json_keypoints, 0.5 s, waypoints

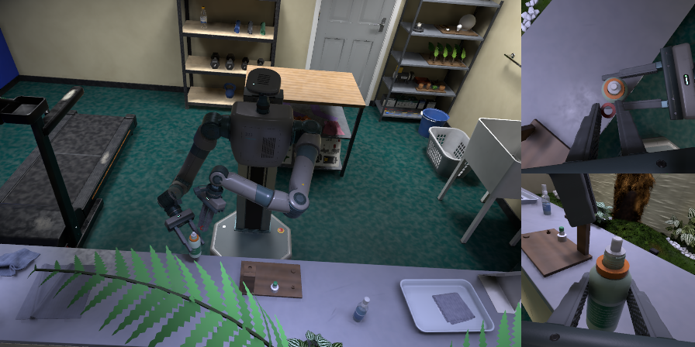R 560 -256 128, 69 62 -38, 67 -74 0, 53. L 534 -225 232, 25 -25 -94, -70 -71 0, 22. Base. Camera 1502 -27 1388, -76 2 -65, -3 100 7
{"right": {"points": [477.5, -330.7, 173.5, 535.6, -229.1, 128.3, 584.3, -283.0, 128.2]}, "left": {"points": [503.8, -195.5, 344.5, 518.8, -240.0, 232.1, 548.4, -209.9, 232.1]}, "base": [0.0, 0.0, 0.000]}

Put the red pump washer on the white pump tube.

{"right": {"points": [477.5, -330.2, 173.9, 538.9, -232.4, 128.7, 580.9, -278.9, 128.6]}, "left": {"points": [499.7, -207.5, 349.7, 522.2, -245.6, 237.6, 536.6, -231.6, 237.6]}, "base": [0.0, -0.1, 0.000]}
